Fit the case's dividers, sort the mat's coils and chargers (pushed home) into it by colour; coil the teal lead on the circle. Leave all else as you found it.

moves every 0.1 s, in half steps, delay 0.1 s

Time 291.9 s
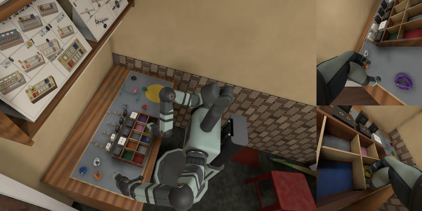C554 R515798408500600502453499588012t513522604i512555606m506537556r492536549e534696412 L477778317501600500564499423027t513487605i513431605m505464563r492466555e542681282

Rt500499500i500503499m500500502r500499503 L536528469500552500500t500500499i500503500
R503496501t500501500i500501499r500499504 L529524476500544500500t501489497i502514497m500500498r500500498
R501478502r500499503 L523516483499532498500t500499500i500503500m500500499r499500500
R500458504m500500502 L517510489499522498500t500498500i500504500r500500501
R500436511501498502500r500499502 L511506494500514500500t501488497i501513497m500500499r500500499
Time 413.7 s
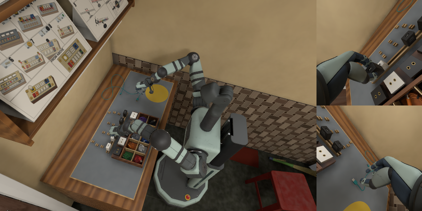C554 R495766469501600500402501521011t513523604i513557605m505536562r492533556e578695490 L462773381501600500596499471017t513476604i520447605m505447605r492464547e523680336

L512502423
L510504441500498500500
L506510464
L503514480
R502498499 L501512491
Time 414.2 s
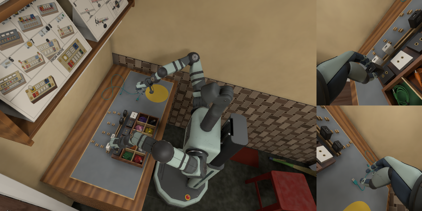C554 R495766469500600500402500521011t513523604i513557605m505536562r492533556e578695490 L464775365501600500596499472017t513476604i520447605m505447605r492464547e525678322

L501508497
hold
hold
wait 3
L504502500
L506506500
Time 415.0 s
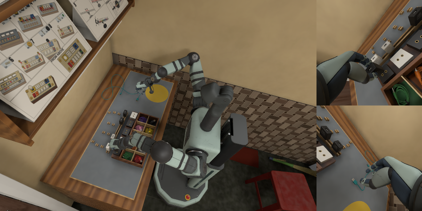C554 R495766469500600500402501521011t513523604i513557605m505536562r492533556e578695490 L464777365501600500596499472017t513476604i520447605m505447605r492464547e524679322

L506506500
L504504499
L501506497
L501510497
hold
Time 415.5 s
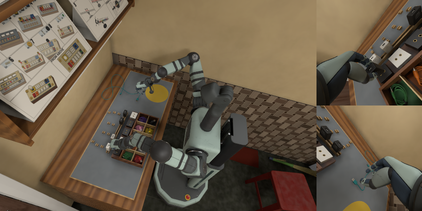C554 R495766470500600500402501521011t513523604i513557605m505536562r492533556e578695490 L465779365501600500596499472017t513476604i520447605m505447605r492464547e523679323

hold
hold
L502508499t502480493i499511496m499509496
L502520499t504471488i498516494m499514494
L501526497t504469486i497517493m499515493
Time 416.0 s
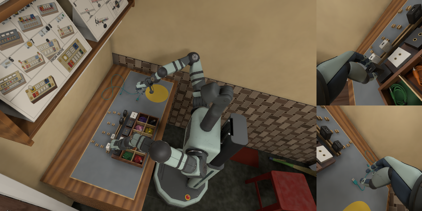C554 R495766469500600500402500521011t513523604i513557605m505536562r492533556e578695490 L465780365501600500596499472017t513476604i520447605m505447605r492464547e522680323

L503532497
L503530497t504469486
L504530494
L504526494501500497500
L505522496
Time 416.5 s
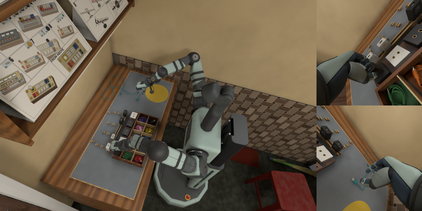C554 R495766470500600500402500521011t513523604i513557605m505536562r492533556e578695490 L464784365499600500596501472015t512476604i519448605m505447604r492464547e519683324

L505512496
L505500496
L505496496
L506492498
L506492498
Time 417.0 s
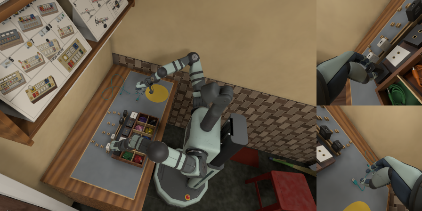C554 R494766470501600500402501521011t513523604i513557605m505536562r492533556e578695490 L464784365501600500596499472016t512476604i519447605m505447605r492464547e520682323

hold
hold
hold
L504498499
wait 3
L502498499
hold
hold
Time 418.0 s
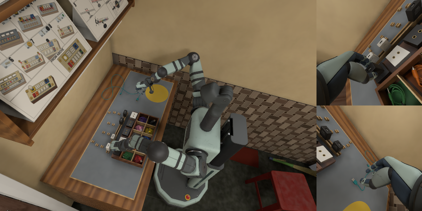C554 R495766469500600500402501521011t513523604i513557605m505536562r492533556e578695490 L464784365501600500596499472016t512475604i519447605m505447605r492464547e520682323

hold
Lt502478492i499513496m500512495
Lt501493498i500504499m500504499
Lt500501500i500499500m500499500
hold
Li499499500m500499500
Lt500500499
Lt500503500i500497500m500497500
Lt500507500i500493499m500493499r500501503
Lr500502505
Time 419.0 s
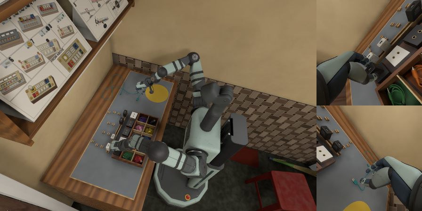C554 R495766469500600500402501521011t513523604i513557605m505536562r492533556e578695490 L465783365501600500596499472022t512478604i519444606m505444606r492464547e520682323

Lt500503501i500496500m500496500r500502505
Lr500501505
hold
L501494497r500500503
L503472497i501500500
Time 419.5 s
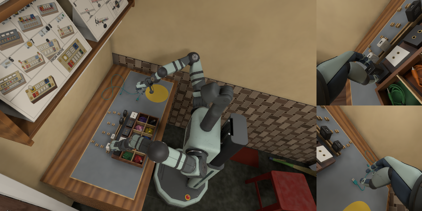C554 R495766470500600500402501521011t513523604i513557605m505536562r492533556e578695490 L465783365501600500596499472033t512484605i519438605m505438605r492466554e520682323

L497454499
L478454508
L455464517
L444482521
L446500520
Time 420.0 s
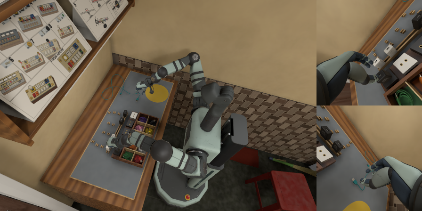C554 R495766469500600500402500521011t513523604i513557605m505536562r492533556e578695490 L459774367501600501596500472033t512483605i520438605m505438605r492466556e523679324

L459512516
L476518509
L491518504
L499514498
L501508497
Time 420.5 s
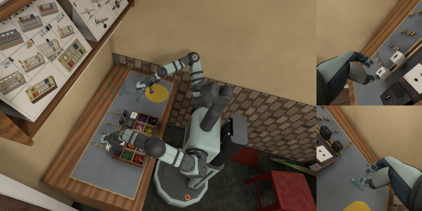C554 R495766470500600500402501521011t513523604i513557605m505536562r492533556e578695490 L449777371501600500596499472033t512483605i520438605m505438605r492466556e517685329

L501506497
hold
hold
hold
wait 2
L501516497
